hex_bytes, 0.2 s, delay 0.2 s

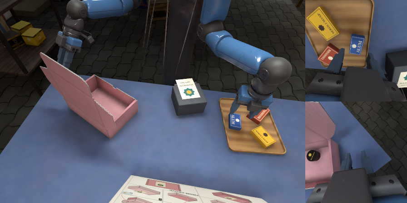R -368 503 610, -37 79 -49, -80 0 60, 26. L 345 550 404, 3 99 10, -97 0 25, 59. Base. Camera 638, 1 77 63, 100 -2 0

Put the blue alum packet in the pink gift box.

800800800800800800B878058099177FD7FE7ED5E3800800800
